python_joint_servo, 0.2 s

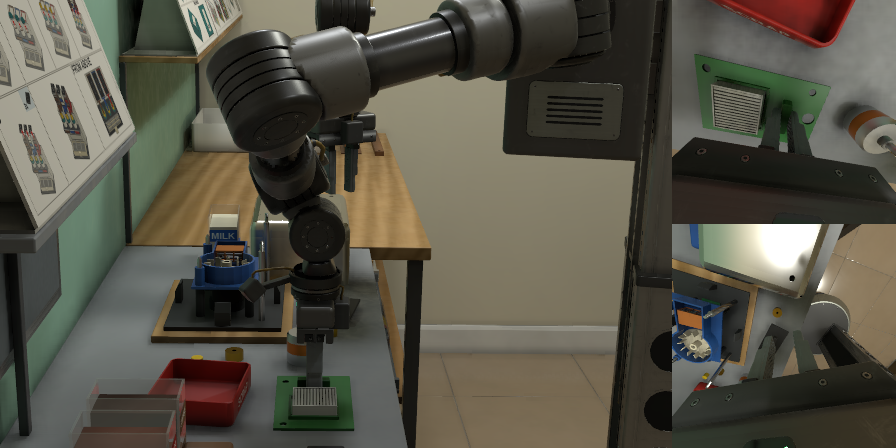R joints 111 13 -126 125 -54 0 -117, 405 -133 951, -1 0 -100, -74 -67 0, 27. L joints 80 38 -126 120 -55 -27 -2, 359 275 779, 0 0 -100, 21 -98 0, 11. Torso joints 775. Base. Camera 101 1509 1333, 18 -95 -26, -98 -19 2
right.servo_j([1.929, 0.233, -2.194, 2.189, -0.935, 0.004, -2.037])
right.gripper.move(0.027)
left.servo_j([1.398, 0.671, -2.195, 2.090, -0.968, -0.463, -0.039])
left.gripper.move(0.011)
torso.move(0.775)
base.move(0.000, 0.000, 0.000)

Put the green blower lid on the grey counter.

right.servo_j([1.929, 0.233, -2.193, 2.188, -0.935, 0.005, -2.038])
left.servo_j([1.398, 0.668, -2.194, 2.086, -0.969, -0.458, -0.039])
left.gripper.move(0.000)
